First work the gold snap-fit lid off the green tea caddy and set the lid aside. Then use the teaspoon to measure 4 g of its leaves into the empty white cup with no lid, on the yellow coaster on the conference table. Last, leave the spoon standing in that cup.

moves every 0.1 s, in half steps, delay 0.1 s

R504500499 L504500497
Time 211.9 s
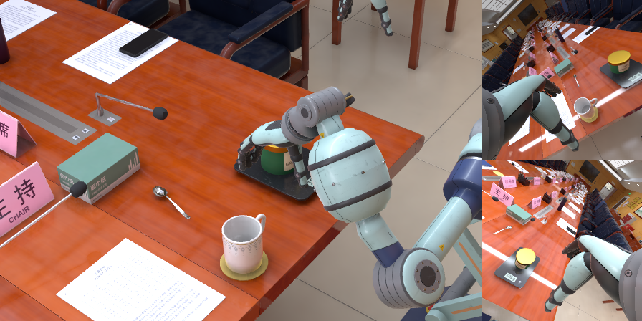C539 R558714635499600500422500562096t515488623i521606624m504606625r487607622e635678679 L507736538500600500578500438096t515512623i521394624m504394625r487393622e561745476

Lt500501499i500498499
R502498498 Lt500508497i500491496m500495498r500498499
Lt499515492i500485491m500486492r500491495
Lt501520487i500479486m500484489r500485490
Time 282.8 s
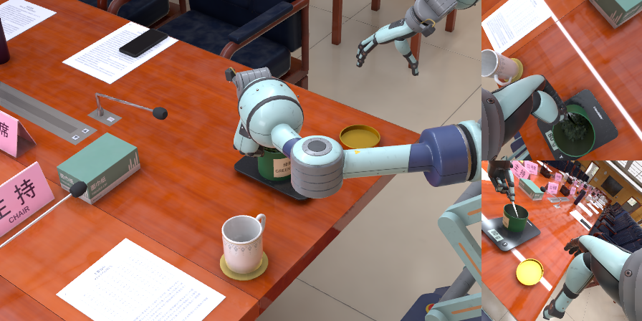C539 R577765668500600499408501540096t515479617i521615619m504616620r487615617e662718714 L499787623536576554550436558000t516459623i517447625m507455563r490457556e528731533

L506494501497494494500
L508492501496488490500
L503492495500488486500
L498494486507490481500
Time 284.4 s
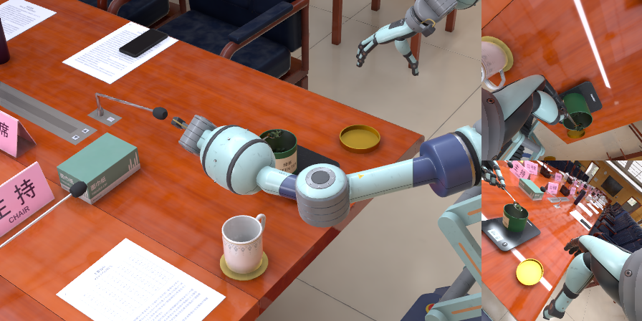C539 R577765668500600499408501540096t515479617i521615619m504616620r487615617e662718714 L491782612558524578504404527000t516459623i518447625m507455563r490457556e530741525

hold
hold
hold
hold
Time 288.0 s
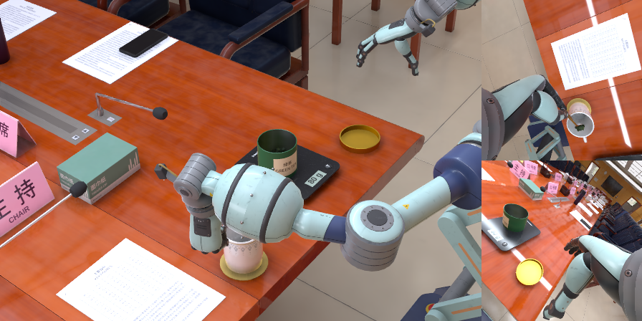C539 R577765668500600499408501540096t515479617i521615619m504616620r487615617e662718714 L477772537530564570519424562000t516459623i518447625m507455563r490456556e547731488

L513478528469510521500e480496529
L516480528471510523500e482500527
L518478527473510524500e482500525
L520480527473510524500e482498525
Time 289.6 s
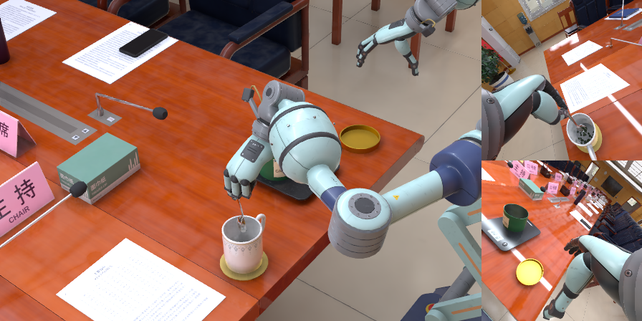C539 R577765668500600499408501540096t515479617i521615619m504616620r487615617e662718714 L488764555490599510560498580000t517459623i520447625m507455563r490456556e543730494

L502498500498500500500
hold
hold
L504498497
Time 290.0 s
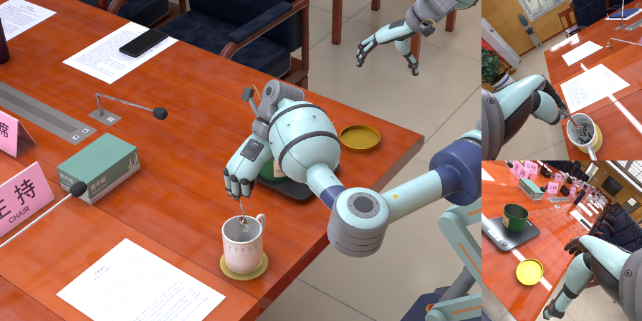C539 R577765668500600499408501540096t515479617i521615619m504616620r487615617e662718714 L488764555490599509560499580000t517459623i517447625m507455563r490456556e543730494

hold
hold
hold
hold
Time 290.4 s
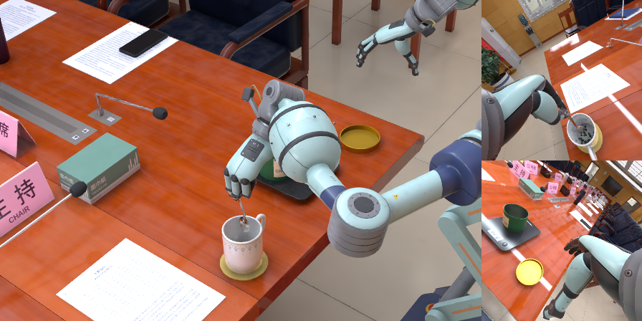C539 R577765668500600499408501540096t515479617i521615619m504616620r487615617e662718714 L488764555490599509560499580000t517459623i517447625m507455563r490456556e543730494

hold
hold
hold
L488474486511500490500
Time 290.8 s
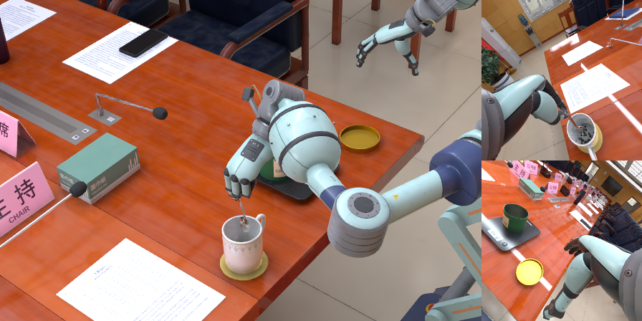C539 R577765668500600499408501540096t515479617i521615619m504616620r487615617e662718714 L488764555490599509560499580000t517459623i517447625m507455563r490456556e543730494

L474450476521498479500
L476450490526498474500
L482466515524500472500
L491486548522500474500
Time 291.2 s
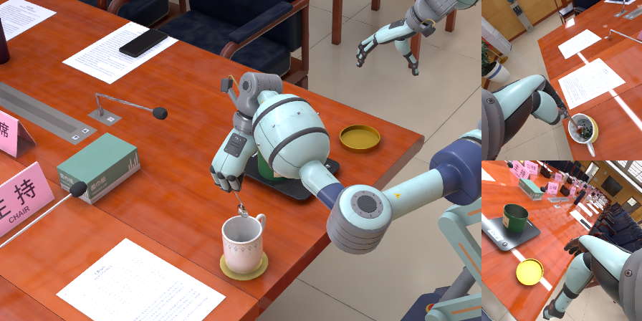C539 R577765668500600499408501540096t515479617i521615619m504616620r487615617e662718714 L484755554506597524557477579000t517459623i517447625m507455563r490456556e543728494

L501504573519500477500e461494571
L507514584517500479500e461496575
L509512586515498481500e464498579
L516514587514498484500e466492580
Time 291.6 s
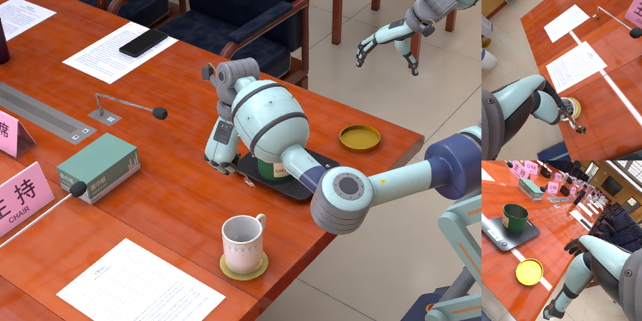C539 R577765668500600499408501540096t515479617i521615619m504616620r487615617e662718714 L484756570523590537551457574000t517459623i517447625m507455563r490456556e537727504

L520512588510498488500e470494580
L524508591509498493500e472496581
L529508595507498493500e477488583
L533508596e481488584
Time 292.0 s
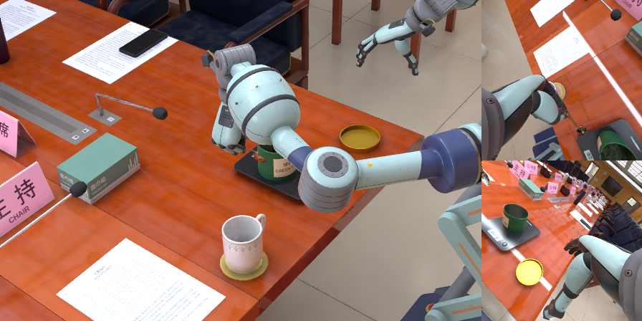C539 R577765668500600499408501540096t515479617i521615619m504616620r487615617e662718714 L489759591530585543546447572000t517459623i517447625m507455563r490456556e532725517

L535506596500496500500e484496590
L536516589498496502500t503483493e484504594
L537530579495498507500e489512585
L530548552491498509500e494518564
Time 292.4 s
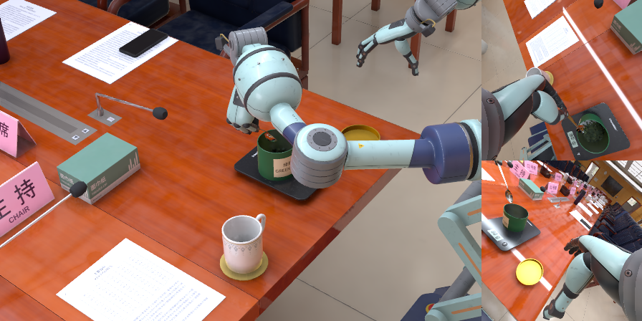C539 R577765668500600499408501540096t515479617i521615619m504616620r487615617e662718714 L496762612529586543544448573000t517459623i517447625m507455563r490456556e529723532

L524562525490500512500e495524547
L518562513489500510500e498522539
L518556509491500507500
L513544508
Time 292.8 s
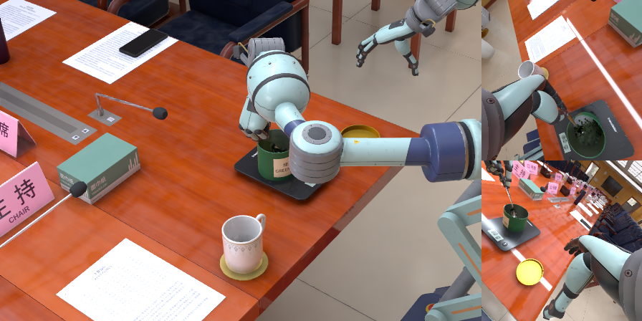C539 R577765668500600499408501540096t515479617i521615619m504616620r487615617e662718714 L501776618522591536548458577000t517459623i517447625m507455563r490456556e528727539

L511536508504500497500
L509528505509500493500
L506518501514500488500
L506512501514500488500
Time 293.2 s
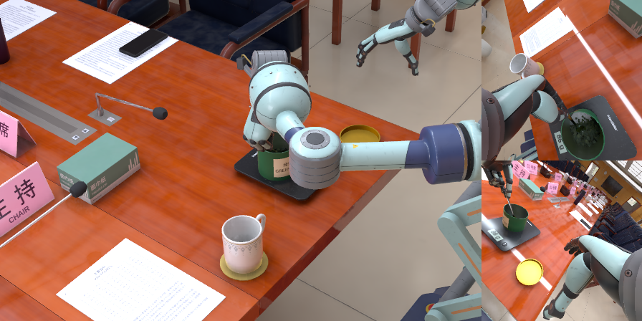C539 R577765668500600499408501540096t515479617i521615619m504616620r487615617e662718714 L502784620525589539546454576000t517459623i517447625m507455563r490456556e528731540

L507510503513500490500
L509508505511500490500
L509506503511500490500
L501504496514500488500
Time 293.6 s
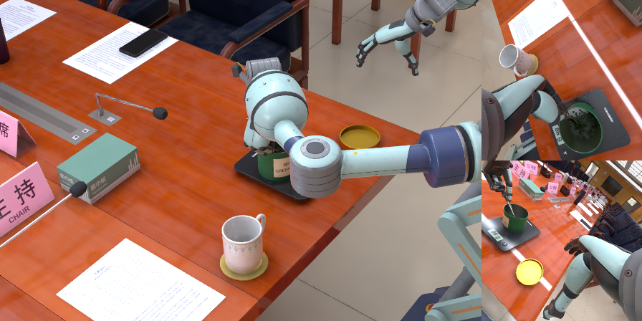C539 R577765668500600499408501540096t515479617i521615619m504616620r487615617e662718714 L504786621531583546542445572000t517459623i517447625m507455563r490456556e528734537

L492502487518500485500
L487500484522500482500
L489500481521500480500
L487498480521500480500
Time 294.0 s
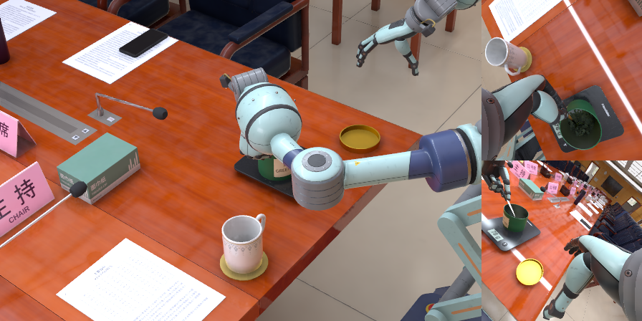C539 R577765668500600499408501540096t515479617i521615619m504616620r487615617e662718714 L502786620541571557534430562000t517459624i517447625m507455563r490456556e528737532

L485500480523500480500
L482502478525500478500
L478504477527500476500
L479506479529500475500
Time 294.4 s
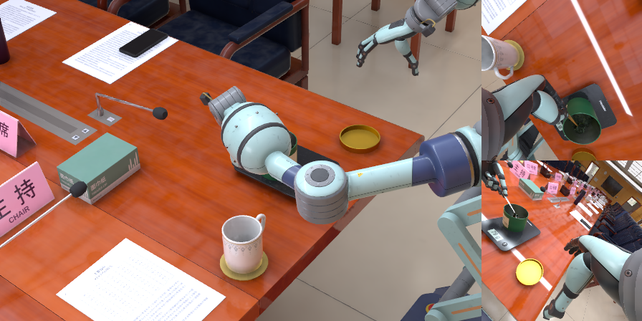C539 R577765668500600499408501540096t515479617i521615619m504616620r487615617e662719714 L498786616551552568521415549000t517459624i517447625m507455563r490456556e530740526

L479504483527500478500
L479498483525500480500
L483490484523500480500
L485488484521500480500
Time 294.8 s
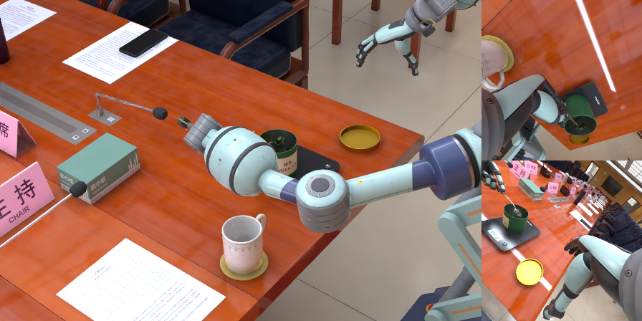C539 R577765668500600499408501540096t515479617i521615619m504616620r487615617e662719714 L493786613558528576505405531000t517459624i517447625m507455563r490456556e530745525

L488490486520500483500
L495492491513500490500
hold
hold
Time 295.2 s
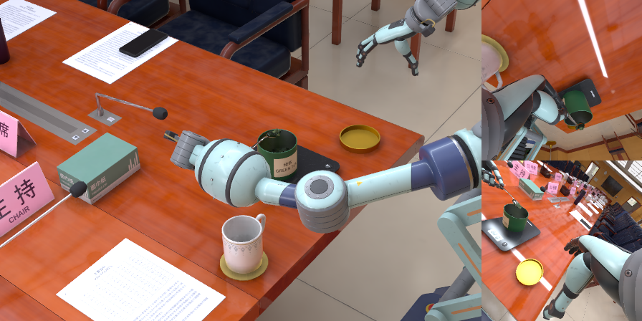C539 R577765668500600499408501540096t515479617i521615619m504616620r487615617e662719714 L490783611561513578495402519000t517459624i517447625m507455563r490456556e530748528

hold
hold
hold
hold
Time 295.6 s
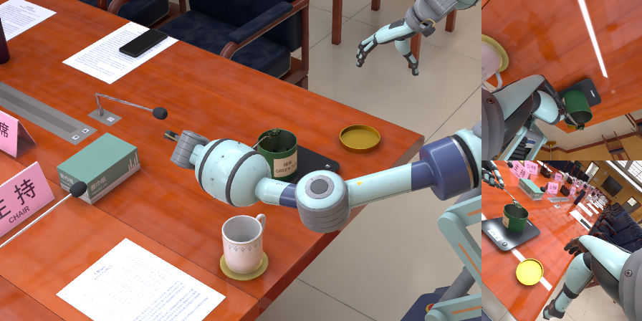C539 R577765668500600499408501540096t515479617i521615619m504616620r487615617e662718714 L490783611561513578495402520000t517459624i517447625m507455563r490456556e530748528

hold
hold
hold
L498498464500496500500e501494504
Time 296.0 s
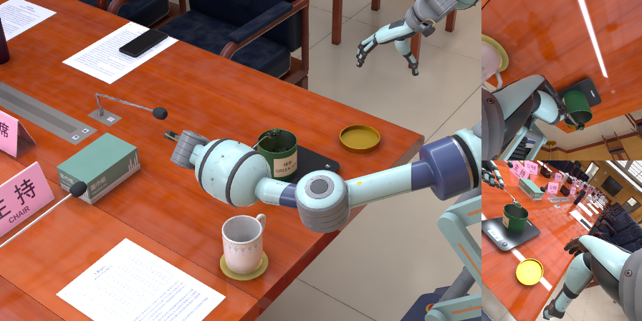C539 R577765668500600499408501540096t515479617i521615619m504616620r487615617e662718714 L490783611561513578495402520000t517459624i517447625m507455563r490456556e530748528

L495498428498490500500
L492496408500488500500
L491498402500490500500
L491496402500490500500
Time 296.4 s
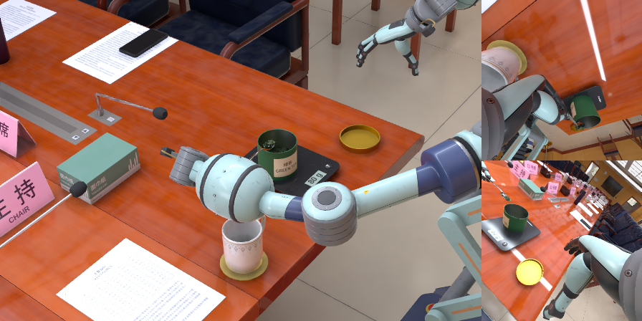C539 R577765668500600499408501540096t515479617i521615619m504616620r487615617e662718714 L488783596555513582494402520000t517459624i517447625m507455563r490456556e533746518

L491496404500488500500
L491496404500488500500
L491496404500488502500
L493498404500488502500
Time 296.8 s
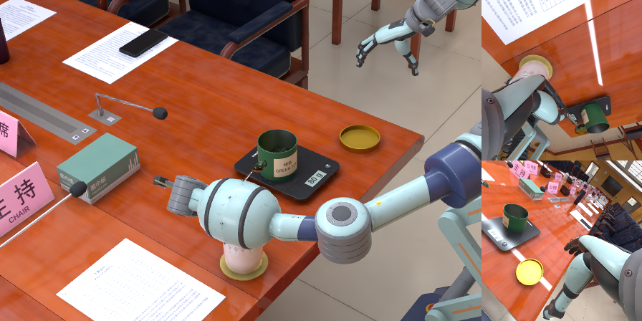C539 R577765668500600499408501540096t515479617i521615619m504616620r487615617e662718714 L484783575548514587492402520000t517459624i517447625m507455563r490456556e538744504

L493498404500488500500
L491498406500490500500
L494498408500490500500t502482492
L493498406498488500500
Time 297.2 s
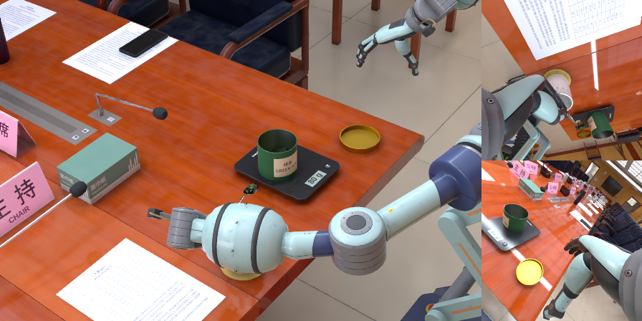C539 R577765668500600499408501540096t515479617i521615619m504616620r487615617e662718714 L482782557540514590491402519000t517459624i517447625m507455563r490456556e543741495

L494496408498488500500
L495492418494492503500
L495488432489494508500
L496478464480500513500
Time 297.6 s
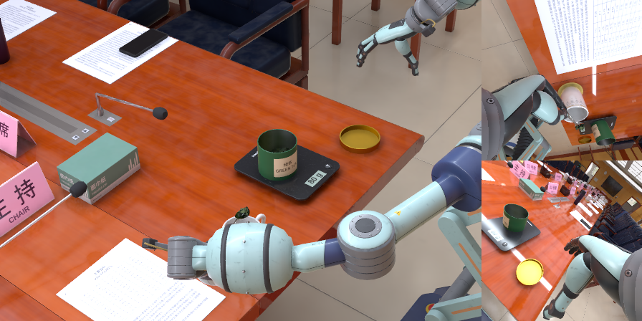C539 R577765668500600499408501540096t515479617i521615619m504616620r487615617e662718714 L479782535532518593491403522000t516459623i517447625m507455563r490456556e546739490

L497468494470506517500
L500464512467508519500
L502466516465508520500
L503468518465510520500
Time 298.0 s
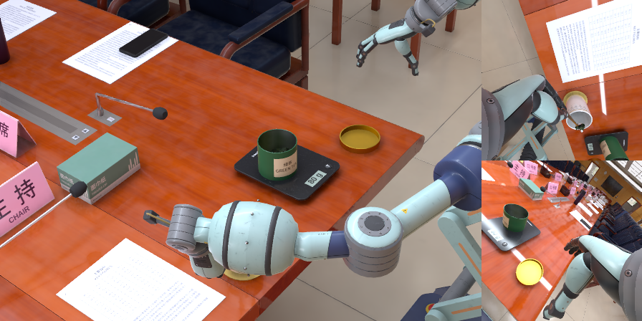C539 R577765668500600499408501540096t515479617i521615619m504616620r487615617e662718714 L477776534532542585505410543000t516459623i517447625m507455563r490456556e548735487

L505468521467510519500
L508472525467508519500e479494523
L508474527467508519500e478494526
L511474529467510519500
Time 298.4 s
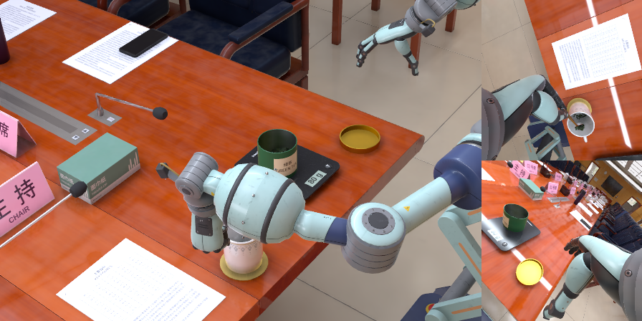C539 R577765668500600499408501540096t515479617i521615619m504616620r487615617e662718714 L478771538529568568521426564000t516459623i517447625m507455563r490456556e548732487

L515476528467510521500
L516476528469510523500
L518478525471508525500
L520480527472508527500
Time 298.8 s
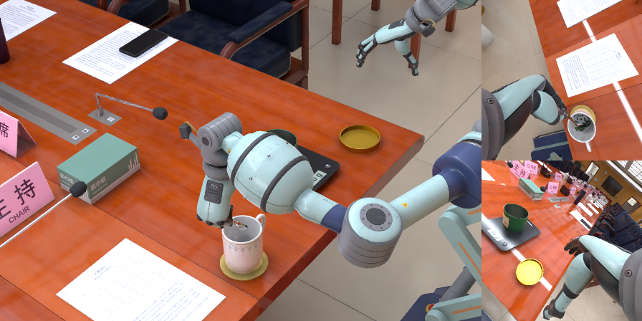C539 R577765668501600499408501540096t515479617i521615619m504616620r487615617e662718714 L480766544520586547537449578000t516459623i517447625m507455563r490456556e546731489

L522484527472510527500
L523488529471510525500
L525490529471510525500
L527492528471510525500
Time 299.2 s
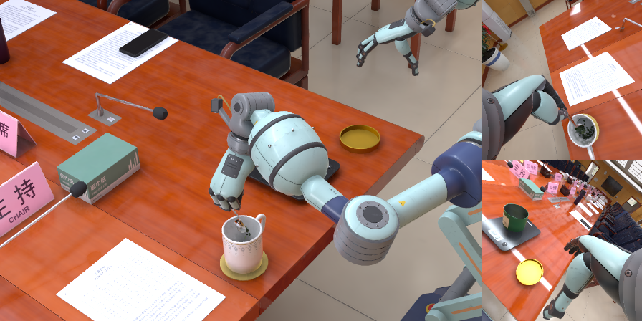C539 R577765668500600499408501540096t515479617i521615619m504616620r487615617e662718714 L484763549503597526551476583000t516459623i517447625m507455563r490456556e545731490

Re494510499 L527496528471508525500e474498539
Re494512499 L524500527473508524500e475480536
L522500523477508522500e479470536
L517502516484504513500e481472533
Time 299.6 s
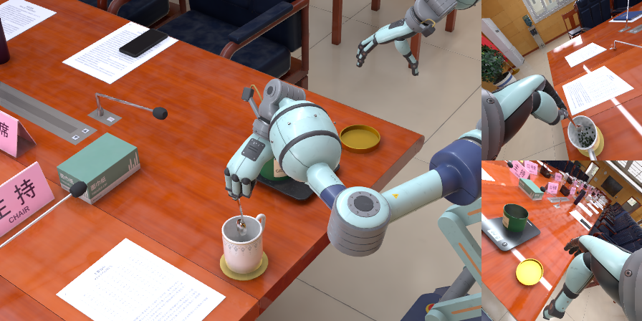C539 R577765668500600499408501540096t515479617i521615619m504616620r487615617e662719714 L488763554487599507558501582000t516459623i517447625m507455563r490456556e543729494

L509500505
L496488490505500493500
L484472478518500483500
L477462471525500476500
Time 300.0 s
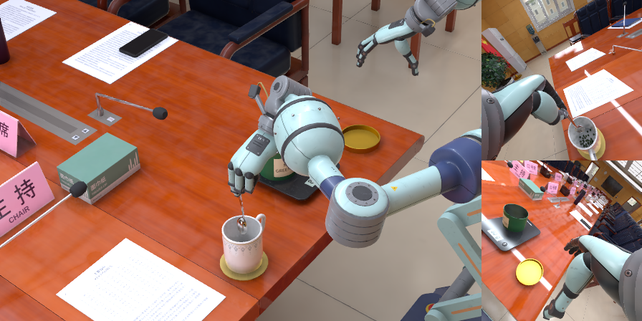C539 R577765668500600499408501540096t515479617i521615619m504616620r487615617e662719714 L488761555485599504559506580000t516459623i517447625m507455563r490456556e542726495

L473458472528502471500
L477470495528502471500
L486486526526500474500
L495498556520498475500
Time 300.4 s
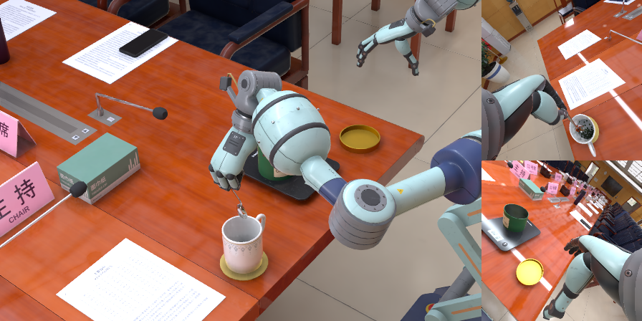C539 R577765668500600499408501540096t515479617i521615619m504616620r487615617e662719714 L484754553506597524558477578000t516459623i517447625m507455563r490456556e544724493

L502506575519500477500
L509512584517500479500
L511514585515498481500
L516512587512498486500e466494578
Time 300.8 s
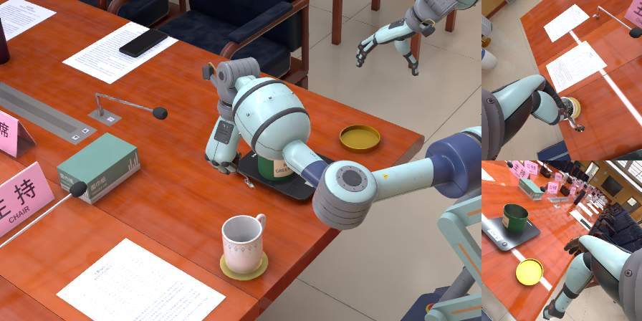C539 R577765668500600499408501540096t515479617i521615619m504616620r487615617e662719714 L484756568521591535552459575000t516459623i517447625m507455563r490456556e537723503

L520510590508498489500e470492580
L525506595505498493500e470494590
L528506601502498498500e474496593
L532504602500498502500t504483493
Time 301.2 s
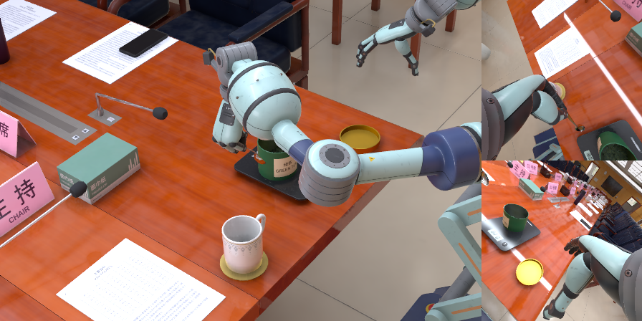C539 R577765668500600499408501540096t515479617i521615619m504616620r487615617e662719714 L489758592529586542546449573000t516459623i517447625m507455563r490456556e532721517

L534500602497498505500
L535512594495498505500
L531530580491496507500
L524550553490498512500
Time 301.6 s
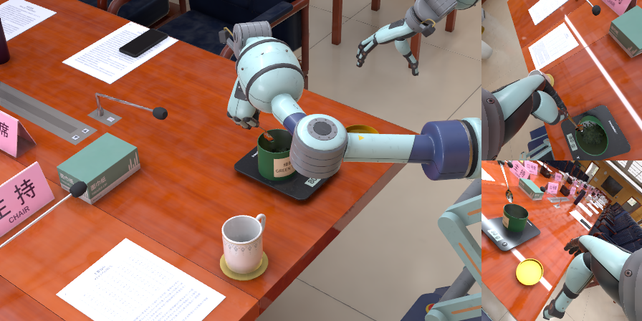C539 R577765668500600499408501540096t515479617i521615619m504616620r487615617e662719714 L496761613525589539547453575000t516459623i517447625m507455563r490456556e529720534

L516562526488500514500e498516551
L512564510490500512500
L511554506493500507500
L513546506
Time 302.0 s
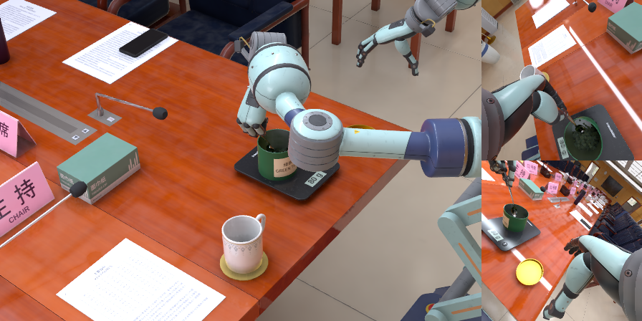C539 R577765668500600499408501540096t515479617i521615619m504616620r487615617e662719714 L498773619518593532550463579000t516459623i517447625m507455563r490456556e528723543

L511538506502500500500
L507528503509500493500
L504520499514500488500
L504514497516500485500
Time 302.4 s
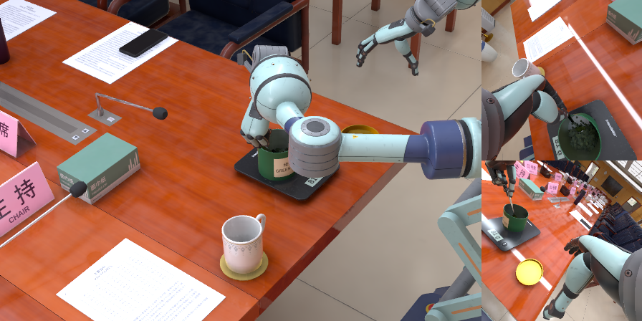C539 R577765668500600499408501540096t515479617i521615619m504616620r487615617e662719714 L500782621519592533549462578000t516459623i517447625m507455563r490456556e528727543

L506512501516500485500
L507510505512500488500
L511506506509500493500
L511504508507500495500
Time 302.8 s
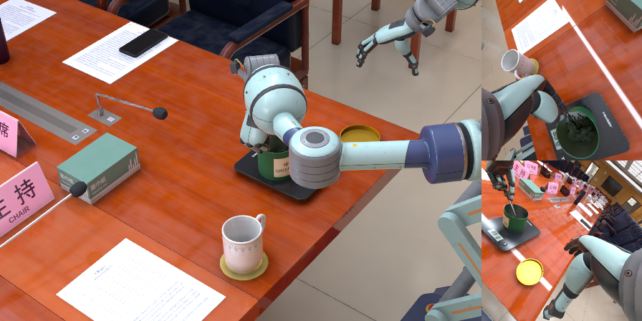C539 R577765668500600499408501540096t515479617i521615619m504616620r487615617e662719714 L501786622529585543544448573000t516459623i517447625m507455563r490456556e528731540

L511502506507500495500
L504502499513500490500
L492504487520500483500
L484504478523500478500
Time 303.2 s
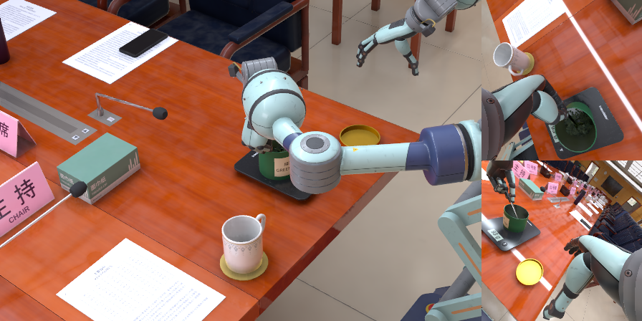C539 R577765668500600499408501540096t515479617i521615619m504616620r487615617e662719715 L502786624534580550540440569000t516459623i517447625m507455563r490456556e528733538

L484502476523500480500
L487500480523500480500
L487500480521500480500
L487500480523500480500
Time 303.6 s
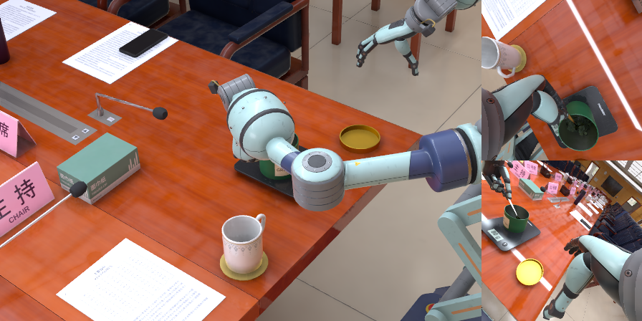C539 R577765668500600499408501540096t515479617i521615619m504616620r487615617e662719715 L499786620546563562529423557000t516459623i517447625m507455563r490456556e529737531

L484502476525500478500
L482502475527500476500
L482502475527500476500e499518518
L489500481520500483500e499516522
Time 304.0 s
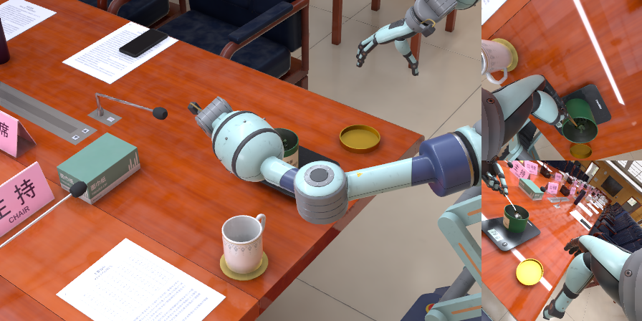C539 R577765668500600499408501540096t515479617i521615619m504616620r487615617e662719715 L495786615555542572514410541000t516459623i517447625m507455563r490456556e530741527

L499498492509500495500e496512527
hold
hold
hold
